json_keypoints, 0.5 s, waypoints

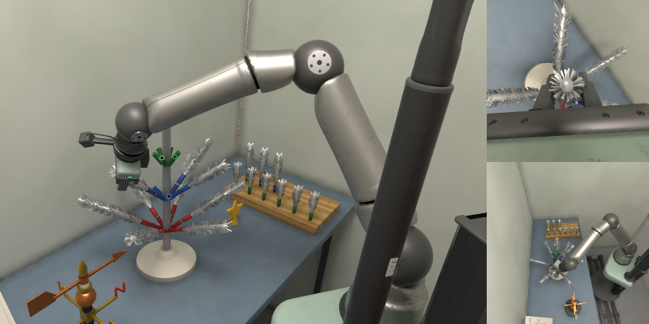R 457 466 287, 52 11 -84, 85 -7 52, 31. Base. Camera -441 520 787, 83 -33 -45, -33 -94 8
{"arm": {"points": [394.5, 452.9, 387.9, 435.7, 467.7, 273.3, 479.2, 463.8, 299.9]}, "base": [0.0, 0.0, 0.000]}

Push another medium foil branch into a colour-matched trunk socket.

{"arm": {"points": [396.2, 451.4, 385.8, 425.6, 466.6, 264.0, 492.3, 461.1, 304.6]}}
